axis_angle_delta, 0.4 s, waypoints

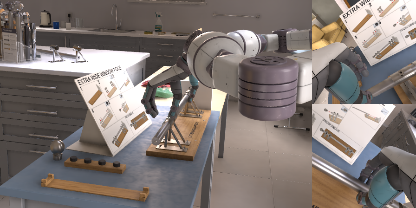R 690 -308 113, 0 0 -100, 100 0 0, 22, tips 21 36 153, 34 78 154, 9 78 154. L 687 152 174, -1 0 -100, -100 0 1, 36, tips 21 -30 153, 33 -86 154, 9 -86 155. Base. Camera 423 1382 533, 22 -94 -26, -97 -24 3

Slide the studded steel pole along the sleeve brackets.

right position: 0.0 -0.7 0.0; rotation: -0.72 0.62 -0.30 0.2; gripper: 2.4; thumb: 0.0 -0.1 0.0; index: 0.0 0.1 0.0; middle: 0.0 0.1 0.0
left position: 0.0 -0.1 0.0; gripper: 3.6; thumb: 0.0 0.0 -0.1; index: 0.0 0.0 0.0; middle: 0.0 -0.1 0.0
base: 0.0 0.0 0.0
